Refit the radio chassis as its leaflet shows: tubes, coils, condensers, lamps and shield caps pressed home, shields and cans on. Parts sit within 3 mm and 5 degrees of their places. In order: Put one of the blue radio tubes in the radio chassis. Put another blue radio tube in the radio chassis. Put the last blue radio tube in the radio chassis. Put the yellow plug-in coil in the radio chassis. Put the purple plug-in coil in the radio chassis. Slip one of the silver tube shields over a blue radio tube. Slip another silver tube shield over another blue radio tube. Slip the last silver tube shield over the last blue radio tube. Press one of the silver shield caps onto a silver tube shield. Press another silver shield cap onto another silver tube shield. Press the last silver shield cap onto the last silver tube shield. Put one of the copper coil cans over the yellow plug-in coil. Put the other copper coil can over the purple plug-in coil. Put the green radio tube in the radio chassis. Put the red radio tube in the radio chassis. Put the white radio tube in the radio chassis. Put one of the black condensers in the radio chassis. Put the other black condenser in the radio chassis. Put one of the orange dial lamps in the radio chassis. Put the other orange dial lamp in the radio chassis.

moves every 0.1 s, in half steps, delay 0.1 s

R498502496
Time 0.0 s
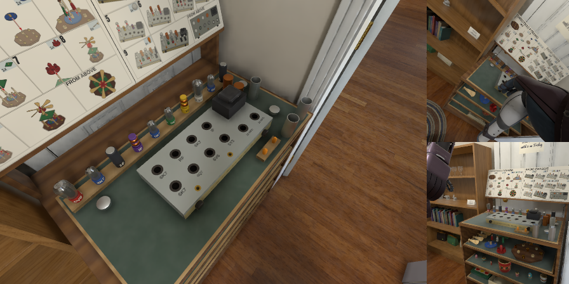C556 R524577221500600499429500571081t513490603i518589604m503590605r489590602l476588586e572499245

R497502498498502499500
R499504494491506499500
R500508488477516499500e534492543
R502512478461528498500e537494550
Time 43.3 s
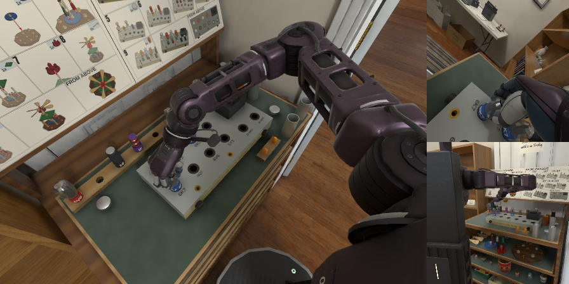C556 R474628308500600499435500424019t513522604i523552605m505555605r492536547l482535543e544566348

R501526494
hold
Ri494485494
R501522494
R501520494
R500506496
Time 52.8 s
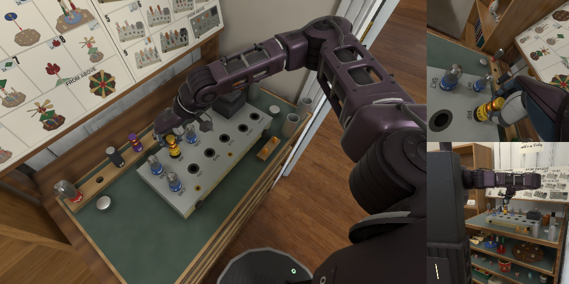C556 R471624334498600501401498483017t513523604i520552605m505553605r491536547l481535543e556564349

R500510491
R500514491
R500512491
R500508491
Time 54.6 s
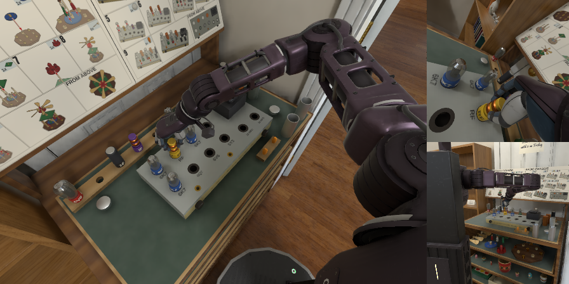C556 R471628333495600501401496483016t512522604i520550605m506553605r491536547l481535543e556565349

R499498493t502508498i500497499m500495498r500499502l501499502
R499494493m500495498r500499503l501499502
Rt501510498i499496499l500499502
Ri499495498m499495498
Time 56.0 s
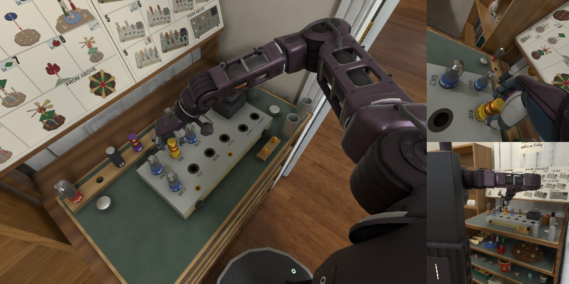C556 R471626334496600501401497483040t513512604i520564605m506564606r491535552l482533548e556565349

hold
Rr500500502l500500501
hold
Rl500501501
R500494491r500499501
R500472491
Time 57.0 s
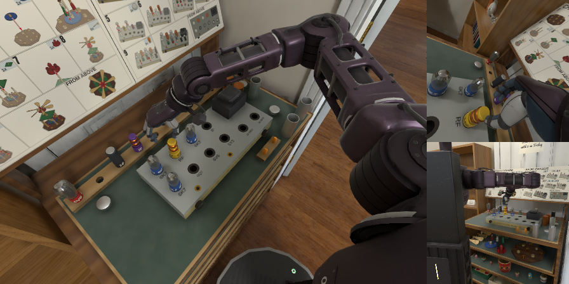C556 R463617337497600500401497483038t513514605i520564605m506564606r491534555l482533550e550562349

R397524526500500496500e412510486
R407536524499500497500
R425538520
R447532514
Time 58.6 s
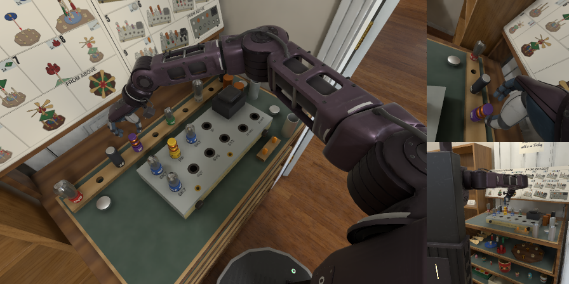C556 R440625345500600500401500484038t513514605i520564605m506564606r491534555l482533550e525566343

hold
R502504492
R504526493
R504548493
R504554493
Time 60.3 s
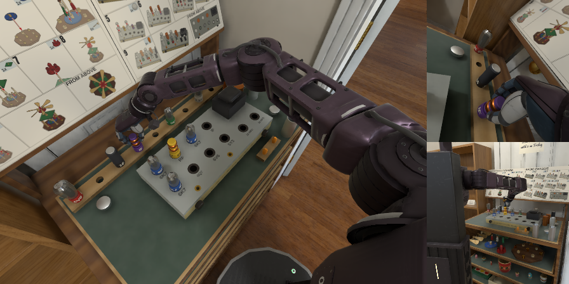C556 R440636345500600499401500484021t513522605i520556606m506555607r491534555l482533550e524571341

Rt500506498i500498499m499496498
Rt500510497i499498498m499495497r500500498l500500498
Ri499498499
R505502491i499497499r500500497l501500498
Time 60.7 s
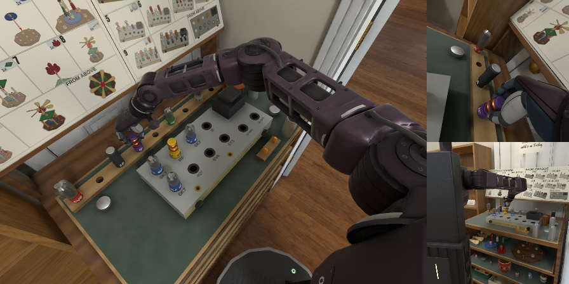C556 R440636345500600499401500484019t513523604i520555605m505554605r491534554l482533548e524571341

Rm500496499l501500498
R502500492i500496499r500500498
R502488492r500501498l500500498
R506472494l500501499
R522454501m500495498
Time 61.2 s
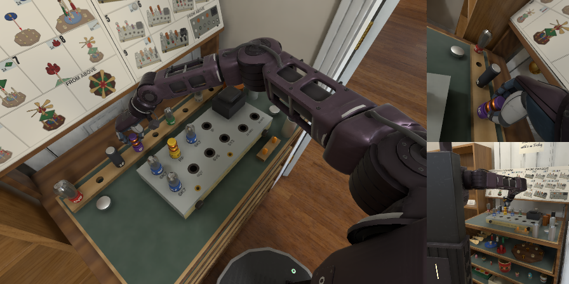C556 R440635345500600499401500484018t513523604i520554605m505554606r491534551l482533546e525570342

R545446506r500501499
R565442515l500500499e580476528
R580446521e588478528
R588456523e595486522
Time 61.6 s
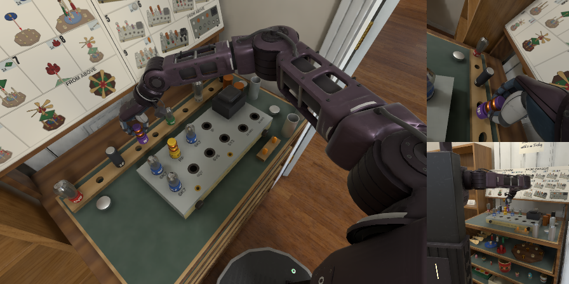C556 R449624348500600500401500484018t512524604i520554605m505553605r492535550l482534545e537564347

R594466524l501500501e602492517
R598480524t501508498r500500501
R601492524t501509498i499496499m500495498
R601504519t501510498i499495499m500494498r500500499l500500499
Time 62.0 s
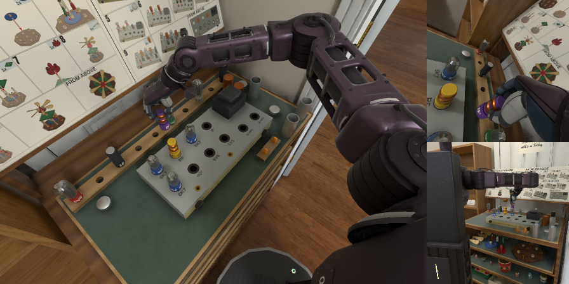C556 R468618355500600500401500484018t513524604i520554605m505553605r492535550l482534546e557562349

R602514517t501512498
R593520510t501513496i499494498m500493497r500500498
R578522504498498499500t502514496i499493498m500491497l500501499
R557520500t501513496r500501498l500501499
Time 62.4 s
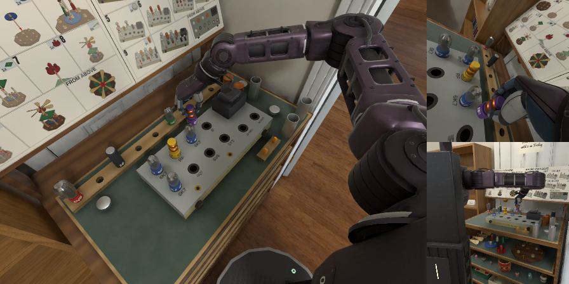C556 R488621359500600500401500484017t513524604i520554605m505554606r492535549l482534545e574562347

R538516498t501510497i499494498m500493497l500501499
R519510494i499494499l500500499
Rt501511497
Ri499495499
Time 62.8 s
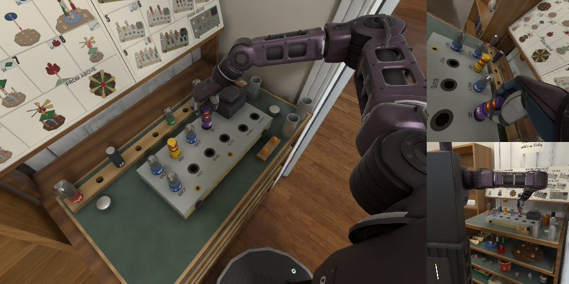C556 R495623360499600499401499483017t513524604i520554605m505553606r492536548l482535543e579562346

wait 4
R498502492
hold
hold
hold
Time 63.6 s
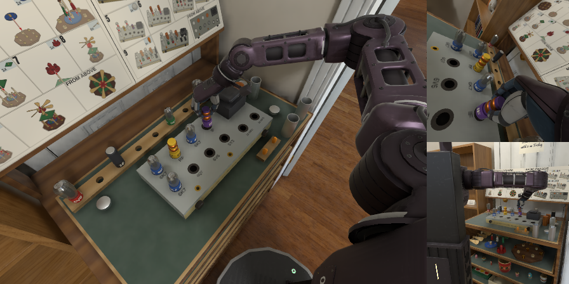C556 R495624360500600499401499483017t513524604i520554605m505553606r492536547l482535543e578562346

R498502492503500504500
R497504494507500508500
hold
R499506493
R499510490500500500500
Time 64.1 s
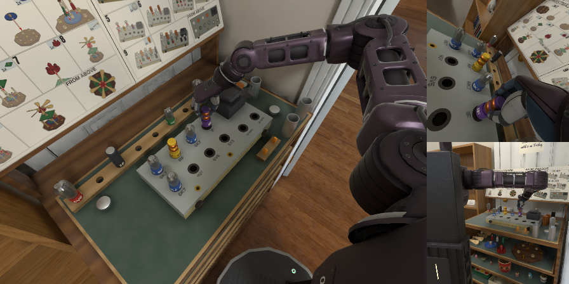C556 R494624361495600502402496483017t513524604i520554605m505553606r492536547l482535543e579562345

R499512490
R499508490
R499504490
hold
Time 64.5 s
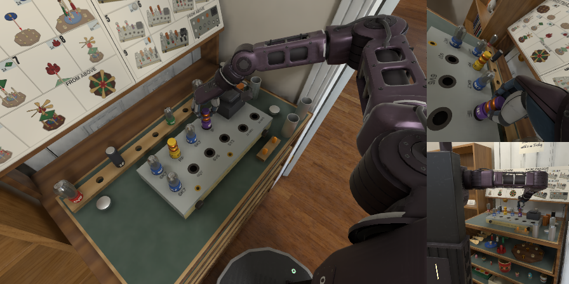C556 R494626361495600502402495483017t513524604i520554605m505553606r492536547l482535543e579562345

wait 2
R499504490t502515496i499492498m500492497
R499510490t502516495i499492497m500491496
R499516490
R499520490
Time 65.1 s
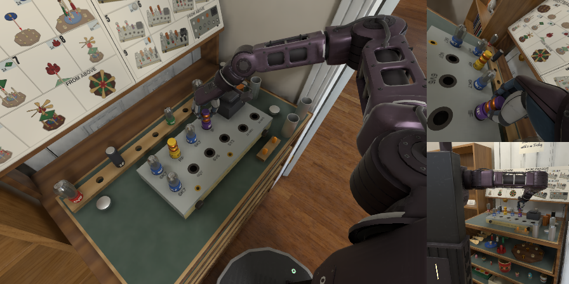C556 R494627361495600502402495483017t513524604i520553605m506553606r492536547l482535543e579562346

R499522490t502519494i498492497m499490496
R499526490t503521493i498491497
R499526490t502522492m499489495
R499526490t502516496i499494499m500491497
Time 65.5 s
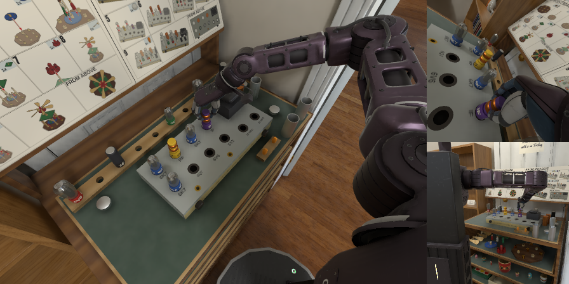C556 R495628361494600503402494483016t512524604i520553605m505553605r492536547l482535543e578562346

Rt501510498i500496499m500494498r500500501l501500501
R499522490t501508498i500497499m500495498r500499502l501499502
R499508490
R498494492r500499502l500499502
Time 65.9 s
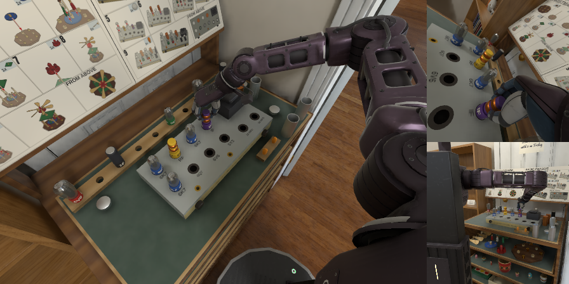C556 R495628360494600503402495483017t512524604i520554605m505553605r492535549l482534545e579562346

R498490492
Rr500500502
Rt500510498i499495499m500495498
Rt500511498m500494498
Rt500512497i498494499r500500499
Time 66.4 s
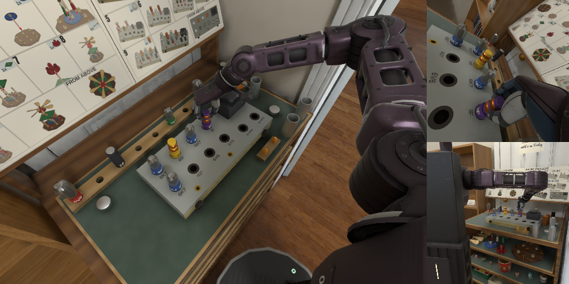C556 R495627361495600502402495483017t513524605i520554605m505552606r492535551l482533546e579562345

Rt500506498i499497499m500497499r500500499
R499496490t500500499i500500499m500500499r500499500
Rt500498500i501502500m500503500r500500501
R499498490t500496500i500504500m500505500
Rt500490500i500511500m500513500r500500501l500500501
Rt500483500i499516500m500516500r500500502
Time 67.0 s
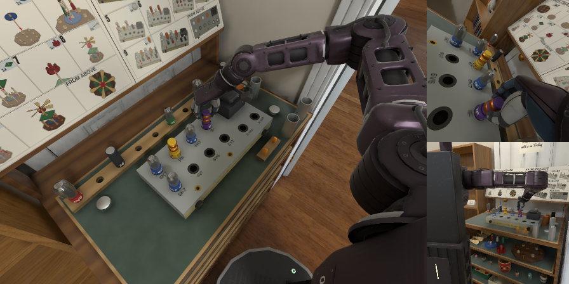C556 R494626361494600502402495483025t513520605i521557605m505556606r492535552l482533546e579562345

Rt500489500i500511500l500500501
Rt500495500r500500502l500500501
Ri500501500l500500501
Rt500501500r500500501l500500501
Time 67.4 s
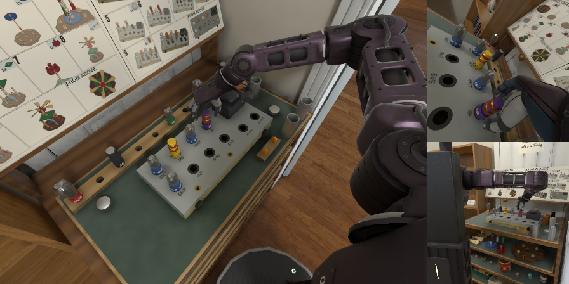C556 R495626361495600502402495483051t513508605i520571605m505571606r492534554l482533548e579562345

Rr500499501l501499502
R499502490
R499500490l500500501
R499496490l500500501
R499494490
hold
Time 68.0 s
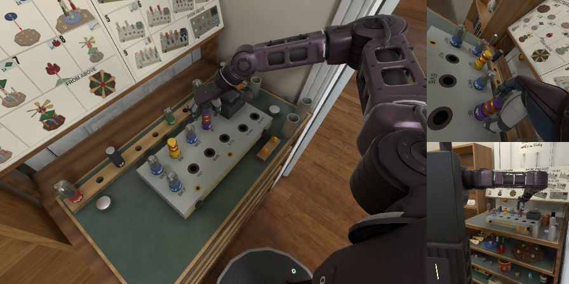C556 R495626361495600502402495483050t513508605i520571605m505571606r492533555l482533550e579562345

hold
hold
R499496490
R499486490e497490501
R499470490e497476501
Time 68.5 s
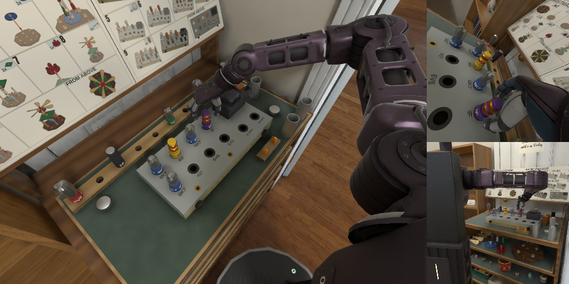C556 R495625361495600502402495483050t513508605i520571605m505571606r492533555l482533550e579561345

R499456490e497466501
R497454489e497464501
R499458490e497464501
R499466490e495466502
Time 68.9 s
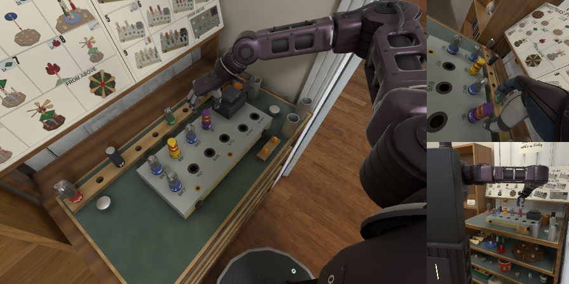C556 R495615360495600502402495483050t513508605i520571605m505571606r492533555l482533550e580554345

R499466490e497466501
R499466490e495466502
R499464490e495466502
R499464490e495466502
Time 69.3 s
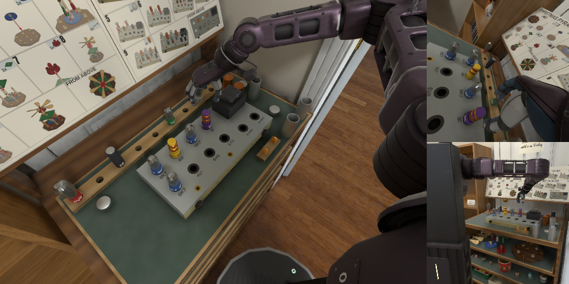C556 R495608360495600502402495483050t513508605i520571605m505571606r492533555l482533550e580546345

R499464490e495466502
R499466490e495466502
R499470490e495466502
R499480490e492468502
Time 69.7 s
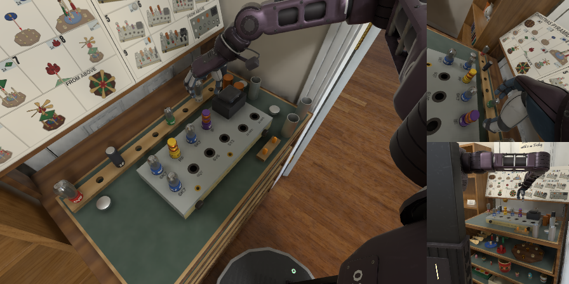C556 R495601360495600502402495483050t513508605i520571605m505571606r492533555l482533550e580539345

hold
hold
hold
hold
